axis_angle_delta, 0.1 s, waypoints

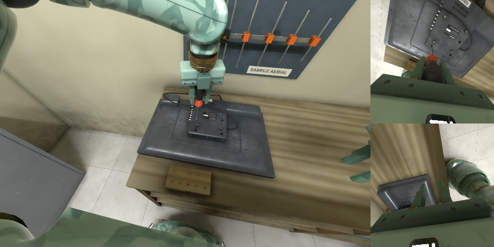R 354 -329 968, -1 1 -100, -100 0 1, 30. L 512 35 960, 1 -1 -100, 27 -96 1, 35. Base. Head 11 53. Camera 184 14 1262, 59 12 -80, 20 -98 0

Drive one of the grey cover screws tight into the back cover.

right position: 0.0 0.1 0.1; rotation: 0.81 -0.07 0.58 0.4
left position: 0.1 0.0 0.0; rotation: 0.00 0.00 1.00 52.9; gripper: 0.0
base: 0.0 0.0 0.0
head: -0.3 -0.5
